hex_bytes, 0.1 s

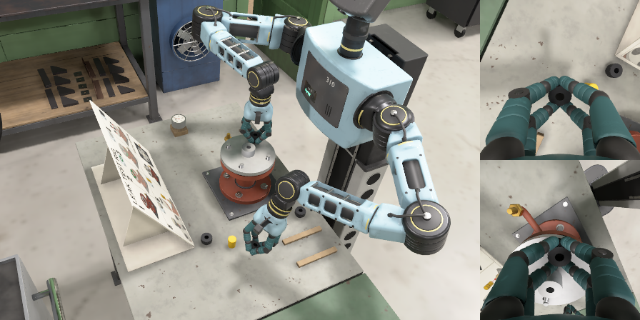R 105 903 1002, 0 100 0, 100 0 -9, 1, tips 19 -9 130, 19 9 131, -19 9 131, -19 -9 130. L 104 997 669, -34 93 -17, -76 -16 63, 0, tips 20 6 130, 19 -8 131, -19 -6 131, -19 6 132. Base. Camera 1073, 5 71 70, 100 -6 0

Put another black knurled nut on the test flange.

7FD8007E88008007E2E5E7FF7B880780084E80780084780D8007BA8077D285B7AE8067E172FFFF800800800800800800800800800800800800800800800
